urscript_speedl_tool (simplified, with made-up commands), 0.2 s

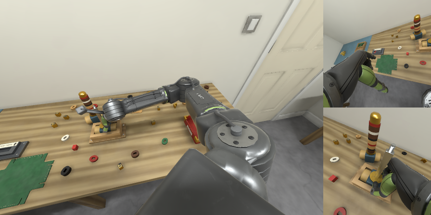R -279 487 354, -36 92 -16, -28 5 96, 20, tips 17 22 107, 17 70 108, 6 45 63, -10 43 56, -22 42 51. L -416 232 62, 0 100 0, 74 0 -67, 72, tips 15 12 123, 15 -106 124, 6 -44 74, -10 -40 66, -21 -39 59. Base. Head -48 45. Camera 553, 0 71 70, 100 0 0

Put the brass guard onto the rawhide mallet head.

right: speedl(in_tool([0.000, 0.000, 0.000, 0.00, 0.00, 0.00]), a=5)
right: rq_move(243)
right: set_thumb([0.001, -0.039, 0.017])
right: set_index([-0.007, 0.042, 0.020])
right: set_middle([0.000, 0.000, 0.000])
right: set_ring([0.000, 0.000, 0.000])
right: set_little([0.000, 0.000, 0.000])
left: speedl(in_tool([0.000, 0.000, 0.000, 0.00, 0.00, 0.00]), a=5)
left: rq_move(65)
left: set_thumb([0.000, 0.000, 0.000])
left: set_index([0.000, 0.000, 0.000])
left: set_middle([0.000, 0.000, 0.000])
left: set_ring([0.000, 0.000, 0.000])
left: set_little([0.000, 0.000, 0.000])
set_base([0.000, 0.000, 0.00])
set_head([0.00, 0.00])
